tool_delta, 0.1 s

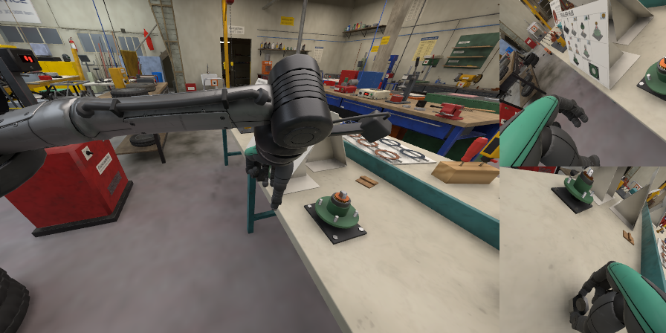R 575 409 133, -1 100 -1, -47 0 88, 13, tips 15 27 124, 16 66 125, 7 44 70, -10 40 62, -21 40 56. L 50 227 264, -1 100 0, 6 0 -100, 52, tips 15 -13 125, 24 -80 125, 7 -80 125, -10 -40 66, -22 -39 59. Base. Camera 430, 1 53 84, 100 -2 0

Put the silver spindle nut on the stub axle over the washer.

R506512471500500500487t501515496i502486496m500500497r500500498l500500499 L500500500500500500501t500500500i500500500m500500500r500500500l500500500 B500500500
